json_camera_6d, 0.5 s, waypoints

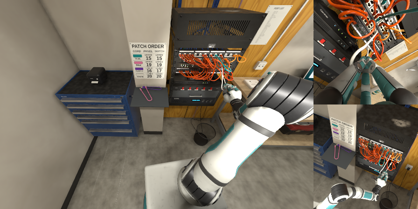R 505 -132 758, 6 -76 65, 100 5 -3, 1, tips 0 -8 151, 8 -2 151, 5 8 149, -5 7 151, -9 -3 151. Base. Camera 1622, 0 -69 -73
{"arm": {"position": [0.505, -0.132, 0.758], "rotation": [0.008, -0.646, -0.763, 0.998, 0.051, -0.033], "gripper": 0.001, "thumb": [0.000, -0.008, 0.151], "index": [0.008, -0.002, 0.151], "middle": [0.005, 0.008, 0.149], "ring": [-0.005, 0.007, 0.151], "little": [-0.009, -0.003, 0.151]}, "base": [0.000, 0.000, 0.000]}

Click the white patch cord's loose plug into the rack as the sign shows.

{"arm": {"position": [0.504, -0.132, 0.763], "rotation": [-0.339, -0.599, -0.726, 0.940, -0.194, -0.280], "gripper": 0.063, "thumb": [0.000, 0.035, 0.117], "index": [-0.044, 0.014, 0.100], "middle": [-0.022, -0.029, 0.102], "ring": [0.027, -0.038, 0.100], "little": [0.043, 0.014, 0.101]}, "base": [0.000, 0.000, 0.000]}
